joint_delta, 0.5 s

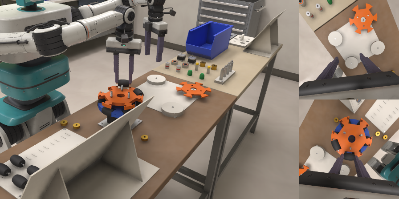R joints 101 -9 -85 70 -81 97 -36, 417 117 1026, 0 0 -100, -90 -44 0, 43. L joints 125 69 -109 105 -75 101 -82, 409 373 1052, 0 0 -100, 89 -46 0, 87. Torso joints 358. Base. Camera 1008 -764 1520, -41 78 -48, 87 49 6

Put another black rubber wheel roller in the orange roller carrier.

R484503487510489485504491 B500500500
